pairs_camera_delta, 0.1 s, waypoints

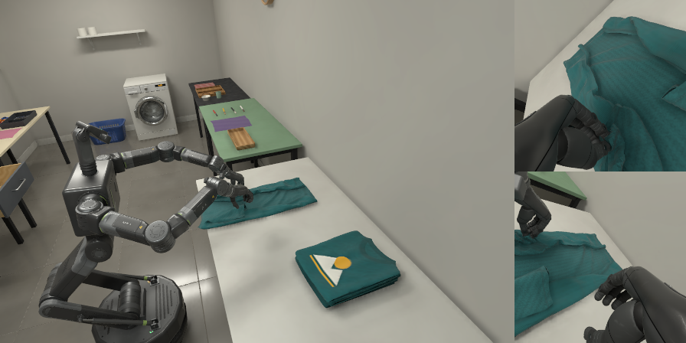R -76 151 1469, 18 78 60, 65 -55 52, 40, tips 15 20 124, 21 74 125, 4 75 125, -13 75 121, -28 76 109. L -108 115 1784, 7 86 50, -98 17 -14, 0, tips 15 -41 124, 22 -53 126, 5 -45 124, -12 -47 122, -28 -49 109. Base. Camera 1817, -7 -86 -50

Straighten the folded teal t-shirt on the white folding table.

R: position x=+0 y=-1 z=+0 grip=-1 thumb thumb_x=+0 thumb_y=+0 thumb_z=+0 index index_x=+0 index_y=+0 index_z=+0 middle middle_x=+0 middle_y=+0 middle_z=+0 ring ring_x=+0 ring_y=+0 ring_z=+1 little little_x=+0 little_y=+0 little_z=+1 | L: position x=+11 y=+12 z=-19 rotation rx=+0.4 ry=+4.4 rz=+2.7 thumb thumb_x=+2 thumb_y=-16 thumb_z=-7 index index_x=-2 index_y=+11 index_z=-4 middle middle_x=+0 middle_y=+3 middle_z=-2 ring ring_x=+0 ring_y=+0 ring_z=+0 little little_x=+0 little_y=+0 little_z=+0 | base forward=+1 left=+0 turn_left=+0.0
